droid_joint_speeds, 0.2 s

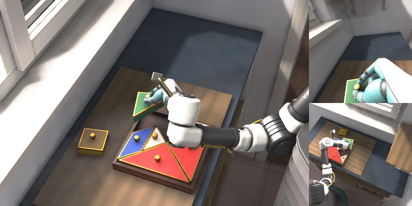R joints 21 2 95 -56 -99 129, 476 -404 133, 56 -47 -68, -65 -76 0, 4, tips 16 32 124, 16 57 126, 7 45 63, -10 43 56, -22 42 51. Torso joints 332. Base. Camera 678 507 1084, -16 -67 -72, -97 23 0

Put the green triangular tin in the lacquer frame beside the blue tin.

[0.23, -0.14, -0.52, -0.21, -0.41, 0.62, 1.00, 0.000, 0.000, 0.000, 0.000, 0.000, 0.000, 0.000, 0.000, 0.000, 0.000, 0.000, 0.000, 0.000, 0.000, 0.000, 0.000, 0.000, 0.000, 0.00]
